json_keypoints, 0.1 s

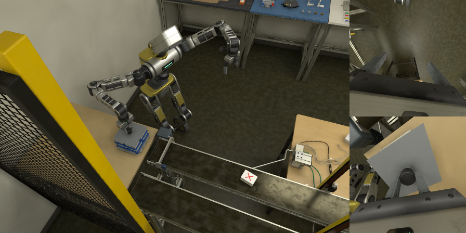R 221 -494 112, 0 0 -100, 10 -99 0, 38. L 449 279 257, 0 0 -100, 0 100 0, 110. Base. Camera 1164 -839 1456, -47 37 -80, 70 71 -8
{"right": {"points": [220.3, -493.8, 231.8, 217.7, -465.5, 111.7, 223.7, -522.9, 111.9]}, "left": {"points": [449.1, 278.6, 376.8, 449.5, 343.7, 256.8, 449.5, 213.7, 256.8]}, "base": [0.0, 0.0, 0.000]}

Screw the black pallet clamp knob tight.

{"right": {"points": [220.1, -494.6, 232.1, 229.0, -471.8, 112.2, 212.2, -516.6, 112.0]}, "left": {"points": [449.1, 278.7, 376.7, 449.4, 343.8, 256.7, 449.5, 213.8, 256.7]}}
